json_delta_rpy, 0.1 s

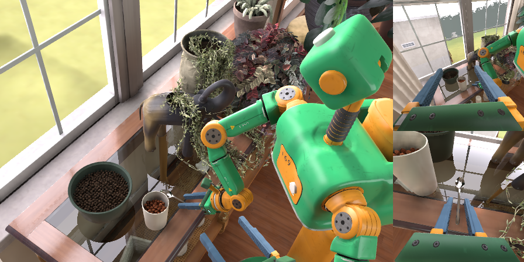R 344 -165 18, 60 -49 -64, -63 -78 1, 28. L 344 151 403, 29 -94 -17, -96 -28 -8, 80. Camera 524 484 1089, -20 -65 -73, -97 22 7

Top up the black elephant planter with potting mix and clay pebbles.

{"right": {"position": {"x": 0.0, "y": 0.0, "z": -1.7}}}
